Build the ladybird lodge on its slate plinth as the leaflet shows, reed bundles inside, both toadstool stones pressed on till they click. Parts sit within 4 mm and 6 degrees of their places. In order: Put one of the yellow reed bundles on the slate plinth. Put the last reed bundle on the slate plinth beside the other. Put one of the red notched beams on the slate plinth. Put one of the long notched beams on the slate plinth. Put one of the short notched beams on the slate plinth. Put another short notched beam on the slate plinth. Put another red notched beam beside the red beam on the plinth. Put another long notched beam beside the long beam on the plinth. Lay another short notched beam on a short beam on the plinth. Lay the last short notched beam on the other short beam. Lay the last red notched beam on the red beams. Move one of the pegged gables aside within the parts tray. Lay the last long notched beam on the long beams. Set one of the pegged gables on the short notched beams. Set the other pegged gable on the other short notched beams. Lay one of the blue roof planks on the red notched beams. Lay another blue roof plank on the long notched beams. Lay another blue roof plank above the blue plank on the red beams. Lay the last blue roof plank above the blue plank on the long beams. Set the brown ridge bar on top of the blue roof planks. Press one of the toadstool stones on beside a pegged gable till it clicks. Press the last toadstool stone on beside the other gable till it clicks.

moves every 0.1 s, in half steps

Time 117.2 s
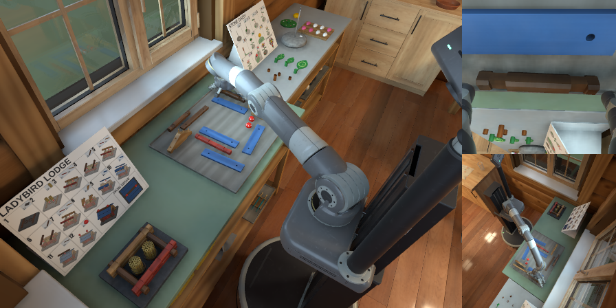C549 R515746574528586543417500555152t500408676i530622659m500590678r470622660e539666458

R504524498r500504496
R508510496
Ri500502498
Ri500502498
hold
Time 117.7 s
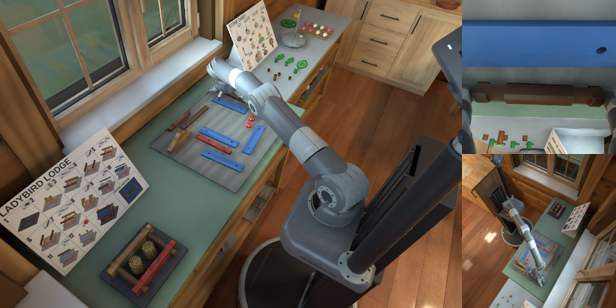C549 R516749573528585544416499555152t500408676i530623659m500591678r470621660e539665457

R501500498t500505500m500495500r500503497
hold
Rt500502500i500502498m500499500
Rt500503502i500501499m500492503r500502498
Rt500508504i500497502m500484506r500499501
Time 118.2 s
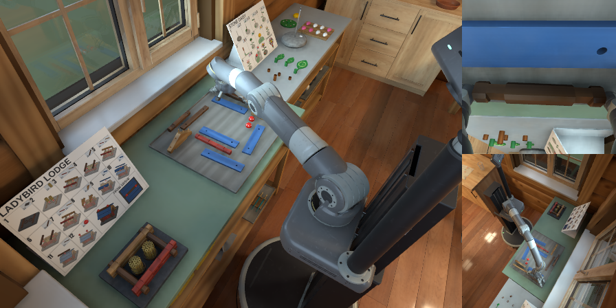C549 R516749573528585544416499555152t500410676i530622659m500589678r470620661e539665457

Rt500512505i500493505m500479507r500495504
Ri500492506m500481506r500493505
Rt500514504i500493506m500481505r500492506
Ri500494505r500492505
Ri500497502r500492505
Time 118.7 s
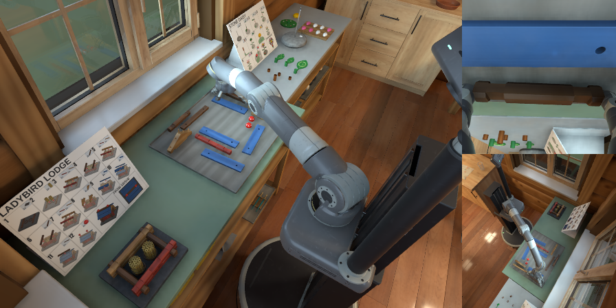C549 R516749573528585544416499555152t500411676i530612668m500587679r470612667e539664457

hold
R503496500m500480505r500493504
R504486501498500496500
R502474491t500512504i500498501r500494503
R492462477
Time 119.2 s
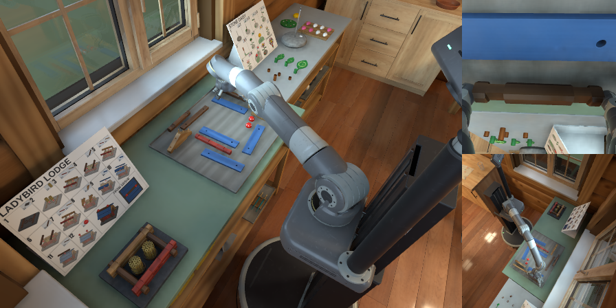C549 R516746573529585543416501555152t500411676i530606672m500586679r470601674e539662457

R484454455r500496502
R476458432r500496502
R473464417
R465466396e476404432
R460466380
